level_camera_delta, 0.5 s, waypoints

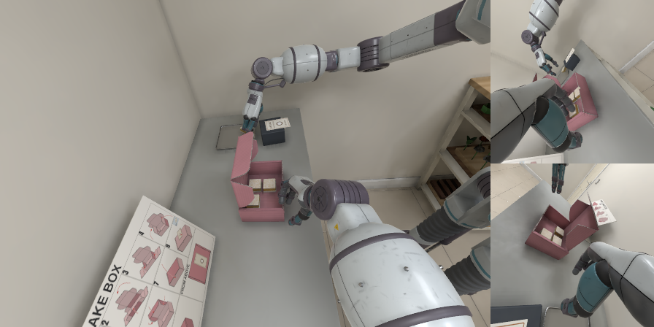R -76 613 834, -22 97 8, -39 -1 -92, 41, tips 21 16 153, 21 100 154, 9 55 93. L 33 600 393, -42 91 1, 10 6 -99, 50, tips 22 -23 153, 30 -93 154, 6 -93 154. Base. Camera 1549, -12 69 71, 99 17 0

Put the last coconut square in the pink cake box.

R461518602502530500501t500499500i500500500m500500500 L500500500500500500501t500500500i500500500m500500500 B500500500
